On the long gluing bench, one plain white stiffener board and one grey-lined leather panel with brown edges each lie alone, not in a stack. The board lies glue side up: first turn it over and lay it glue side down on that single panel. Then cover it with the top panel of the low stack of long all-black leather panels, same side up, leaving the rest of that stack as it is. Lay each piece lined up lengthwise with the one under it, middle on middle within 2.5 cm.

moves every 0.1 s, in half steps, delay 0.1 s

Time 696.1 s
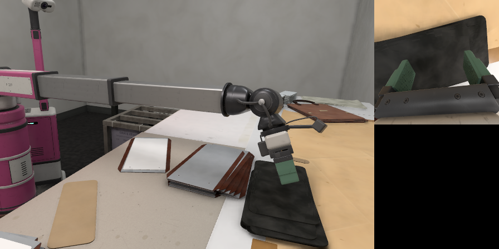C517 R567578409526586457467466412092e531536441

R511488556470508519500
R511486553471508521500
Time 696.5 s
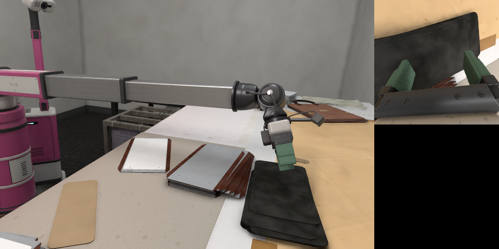C517 R569576421511578438468444424092e540538460

R510492554471510521500
R513494557470510519500
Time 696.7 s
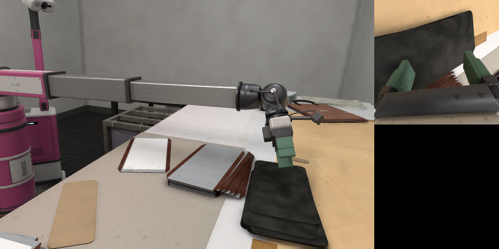C517 R571575428501569428471431433092e545540469

R512494555470508519500
R511494556472508520500
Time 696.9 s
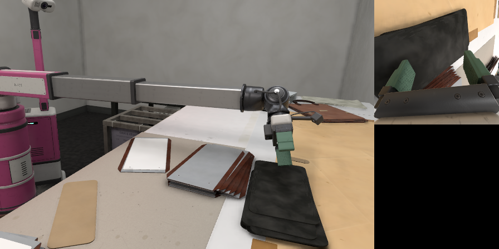C517 R572575433497563422474425440092e549543478

R510494554472508520500
R512494558471508521500
